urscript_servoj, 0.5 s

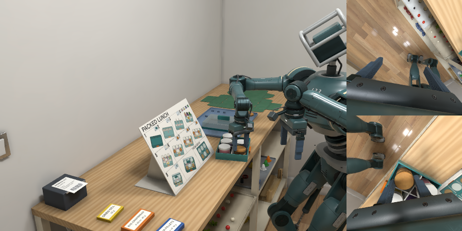R joints 87 26 -92 107 -94 88 -29, 402 -52 60, 1 -1 -100, 94 35 1, 51. L joints 113 77 -88 122 -72 108 -132, 337 327 220, 0 0 -100, 0 -100 0, 110. Torso joints 379. Base. Camera 841 1389 751, -8 -94 -34, -99 10 -3
servoj([1.5246, 0.4452, -1.6036, 1.8746, -1.6365, 1.5393, -0.4997]) # right
rq_move(137) # right
servoj([1.9727, 1.3417, -1.5309, 2.1271, -1.2523, 1.8792, -2.3042]) # left
rq_move(0) # left
set_torso([0.379])
set_base([0.000, 0.000, 0.0000])

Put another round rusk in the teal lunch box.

servoj([1.5030, 0.4481, -1.6203, 1.8706, -1.6632, 1.5196, -0.5040]) # right
rq_move(142) # right
